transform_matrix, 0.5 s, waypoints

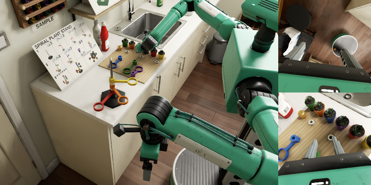R 624 -397 89, 34 -61 -72, -87 -49 0, 43. L 435 546 335, 0 0 -100, 0 -100 0, 110. Base. Camera 415 933 979, 11 -72 -69, -98 -18 3
right matrix: 0.350 -0.872 0.344 0.624 -0.627 -0.490 -0.605 -0.397 0.696 -0.004 -0.718 0.089; gripper: 0.043
left matrix: 1.000 0.001 -0.001 0.435 0.001 -1.000 -0.002 0.546 -0.001 0.002 -1.000 0.335; gripper: 0.110
base: 0.000 0.000 0.000

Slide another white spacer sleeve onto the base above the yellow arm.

right matrix: 0.299 -0.905 0.301 0.622 -0.644 -0.425 -0.637 -0.435 0.704 -0.003 -0.710 0.074
left matrix: 1.000 0.001 -0.001 0.435 0.001 -1.000 -0.001 0.546 -0.001 0.001 -1.000 0.335
